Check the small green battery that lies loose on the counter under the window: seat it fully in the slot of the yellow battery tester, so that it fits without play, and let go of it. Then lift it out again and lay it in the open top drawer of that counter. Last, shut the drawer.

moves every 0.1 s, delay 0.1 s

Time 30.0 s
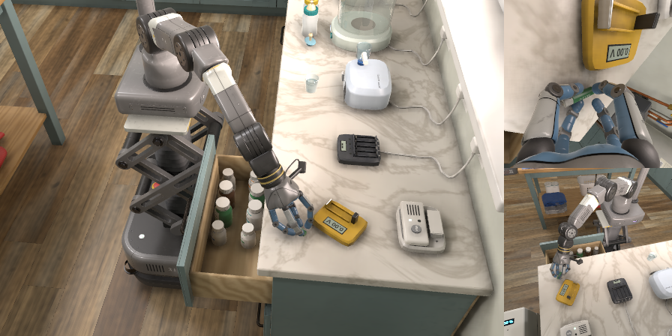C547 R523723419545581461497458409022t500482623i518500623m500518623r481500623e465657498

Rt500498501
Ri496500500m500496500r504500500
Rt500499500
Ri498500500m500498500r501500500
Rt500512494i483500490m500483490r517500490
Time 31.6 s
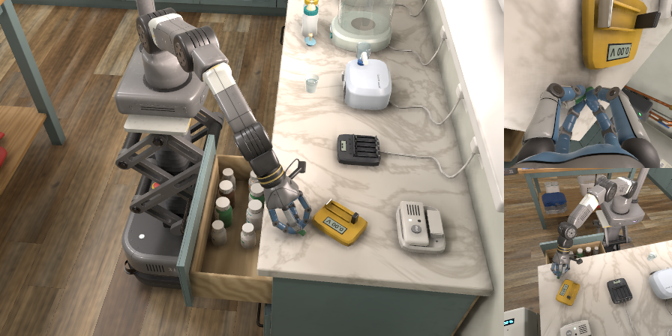C547 R523723419544581462497459409006t500485621i505500617m500505617r485500622e465657498

R482476500502504501500t500509496i495500497m500495498r513499493
R469481501504505501500t500508496i495500497m500496498r512499493
R459488501504505501500i496500498m500496498r512499494
R453494501504506501500t500506497i499500499m500499500r508499496
R452499501504506501500t500504498i501500501m500501501r506499497
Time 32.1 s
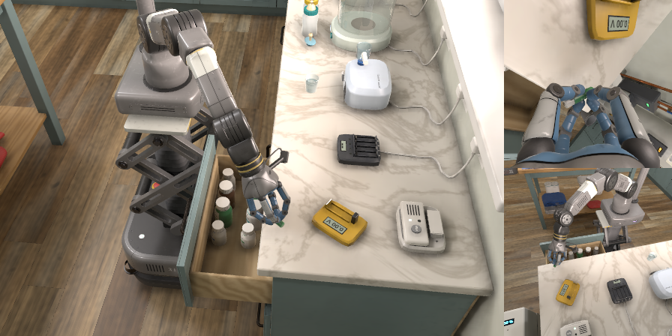C547 R508714419540584463491463407008t500485622i507500619m500506618r484500622e459647499

R453506501504506500500t500505498i499500500r507499497
R457513500504505501500t500504498i499500500m500501500r507499497
R469526500503504501500i500500499r506499497
R482539501r506499497
R492545501r506499497
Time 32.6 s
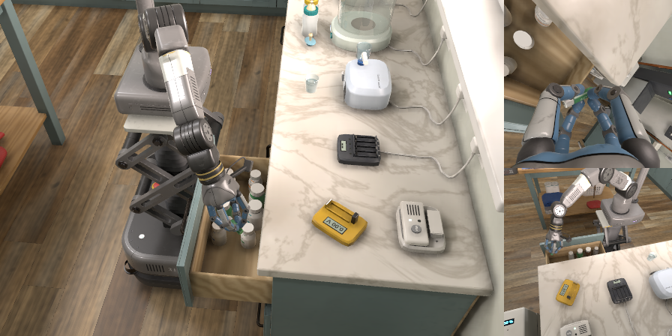C547 R487723419536586465482469407011t500484622i508500619m500508619r483500622e449643498

R498546501r506499497
R500546501i499500500r506499497
R500546500t500505498m500499499r507499497
R500545500t500506497i497500499m500497498r509499496
R500542501t500508496i495500497m500495497r511499495
